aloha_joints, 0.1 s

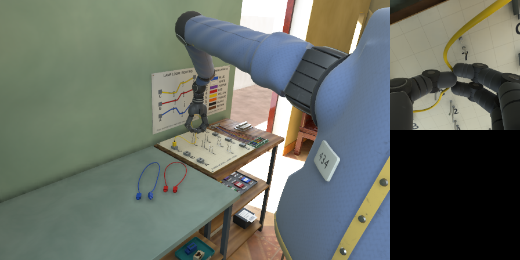R joints 111 59 116 67 52 26 -61, 243 -1112 66, 1 1 -100, -95 -32 -1, 0, tips 0 -9 160, 15 6 161, -15 5 161. Torso joints 739. Base. Camera 399 287 684, -10 -91 -40, -100 9 5
[1.946, 1.030, 2.027, 1.167, 0.902, 0.454, -1.063, 0.00, 0.000, -0.009, 0.160, 0.015, 0.006, 0.161, -0.015, 0.005, 0.161, 0.739, 0.000, 0.000, 0.000]

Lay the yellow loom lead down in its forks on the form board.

[1.971, 1.018, 2.029, 1.180, 0.862, 0.485, -0.946, 0.00, 0.000, -0.005, 0.157, 0.015, 0.002, 0.158, -0.015, 0.001, 0.158, 0.739, 0.000, 0.000, 0.000]
